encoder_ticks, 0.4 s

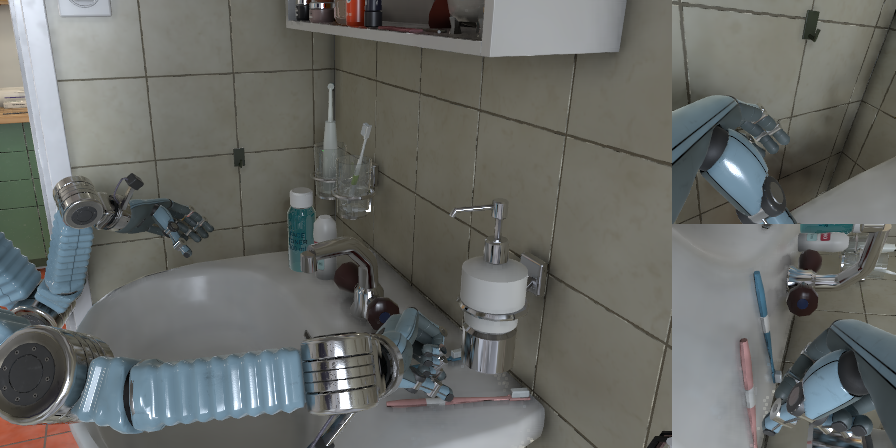R joints 66 55 1 35 96 -70 -128, 772 -418 166, 75 -23 -62, 29 96 0, 1, tips 17 71 128, 16 109 127, 6 68 82, -9 63 72, -20 61 62. L joints 39 7 -19 137 -40 -115 88, 554 157 175, 64 -34 -69, -41 -91 6, 108, tips 16 -23 126, 25 -155 127, 7 -155 127, -11 -156 122, -28 -156 103. Torso joints 214. Camera 426 -985 616, 33 88 -35, 94 -35 0
2799,2679,2058,2449,3145,1252,595,1,17,71,128,16,109,127,6,68,82,-9,63,72,-20,61,62,2495,2133,1835,3609,1593,736,3045,108,16,-23,126,25,-155,127,7,-155,127,-11,-156,122,-28,-156,103,214

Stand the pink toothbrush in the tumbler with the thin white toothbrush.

2813,2669,2057,2412,3142,1254,566,2,16,71,129,16,108,127,7,69,82,-10,63,71,-20,61,62,2495,2133,1835,3609,1593,736,3045,108,16,-23,126,25,-155,127,7,-155,127,-11,-156,122,-28,-156,103,214
